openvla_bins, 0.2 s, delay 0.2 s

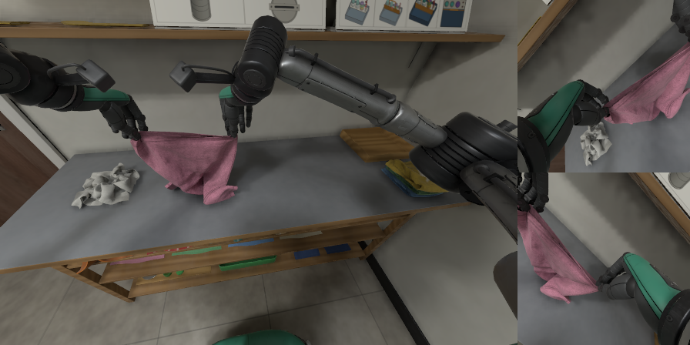R -66 -101 427, -9 63 77, -39 -74 56, 0, tips 13 43 124, 21 46 124, 5 53 126, -13 47 122, -28 48 109. L -286 -84 400, -2 63 78, -4 78 -63, 0, tips 16 -50 122, 25 -60 126, 3 -50 123, -12 -51 122, -28 -52 109. Base. Head -9 34. Camera 1282, 2 -73 -68

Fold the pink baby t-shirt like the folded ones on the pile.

136 118 118 132 128 131 0 128 128 128 128 128 128 128 128 128 128 128 128 128 128 128 135 118 118 134 128 129 0 128 128 128 128 128 128 128 128 128 128 128 128 128 128 128 128 128 128 128 128
